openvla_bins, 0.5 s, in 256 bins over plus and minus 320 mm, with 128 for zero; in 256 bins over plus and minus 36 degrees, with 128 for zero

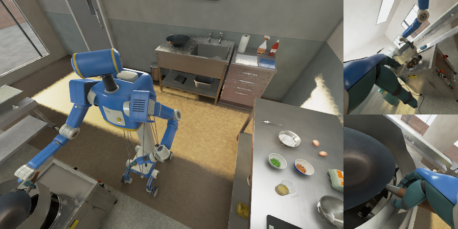R -969 495 970, 3 80 60, -95 -15 26, 37, tips 15 21 124, 21 73 126, 4 73 125. L -232 358 967, -43 70 57, 85 9 52, 96, tips 15 12 123, 21 -106 124, 4 -106 125. Base. Camera 1724, -2 -67 -75

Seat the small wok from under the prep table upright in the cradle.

128 111 111 128 128 128 103 128 128 128 128 128 128 128 128 128 128 128 128 128 128 128 255 128 128 128 128 128 128 128 128 128 128 128 128
